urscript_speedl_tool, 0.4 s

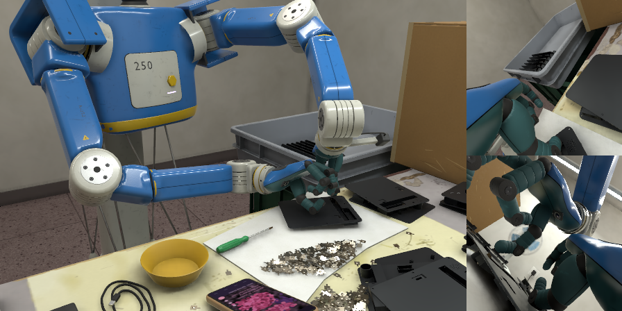R 192 354 738, 63 45 -64, 39 -89 -25, 10, tips 18 28 104, 18 62 108, 6 43 74. L 215 373 855, 8 99 7, 12 6 -99, 34, tips 15 -10 115, 15 -84 116, 6 -34 76. Base. Camera 1155, 0 33 94, 100 0 0

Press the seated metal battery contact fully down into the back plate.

speedl(in_tool([0.000, 0.000, 0.000, 0.00, 0.00, 0.00]), a=5) # right
rq_move(211) # right
set_thumb([0.000, -0.001, 0.002]) # right
set_index([0.000, 0.000, 0.000]) # right
set_middle([0.000, 0.000, 0.000]) # right
speedl(in_tool([0.000, 0.000, 0.000, 0.00, 0.00, 0.00]), a=5) # left
rq_move(163) # left
set_thumb([0.000, 0.000, 0.000]) # left
set_index([0.000, 0.000, 0.000]) # left
set_middle([0.000, 0.000, 0.000]) # left
set_base([0.000, 0.000, 0.000])
